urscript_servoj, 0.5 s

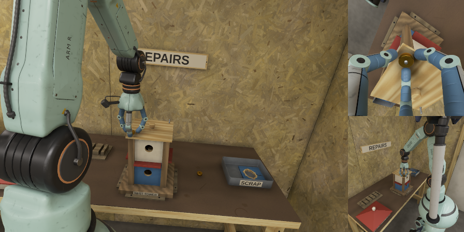R joints 12 3 127 2 43 -15, 334 -76 268, 0 -1 -100, 100 3 0, 33, tips 0 -24 146, 21 12 147, -21 12 147. Torso joints 280. Base. Camera -339 -224 610, 93 -1 -37, 3 -100 9
servoj([0.2178, 0.0475, 2.2184, 0.0336, 0.7421, -0.2663])
rq_move(196)
set_thumb([0.000, -0.024, 0.146])
set_index([0.021, 0.012, 0.147])
set_middle([-0.021, 0.012, 0.147])
set_torso([0.280])
set_base([0.000, 0.000, 0.0000])

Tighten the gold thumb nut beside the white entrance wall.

servoj([0.2219, 0.0457, 2.2210, 0.0431, 0.7388, -1.3663])
set_index([0.021, 0.013, 0.147])
set_middle([-0.022, 0.012, 0.147])
